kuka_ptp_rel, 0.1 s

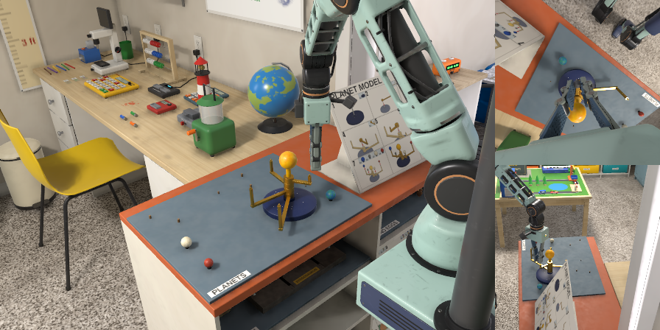R joints -25 28 -45 112 26 50 95, 462 -94 161, 1 0 -100, -77 63 0, 15. Torso joints 321. Camera -286 645 747, 71 -50 -49, -60 -79 -7

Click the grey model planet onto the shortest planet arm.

GRIP(7.5)
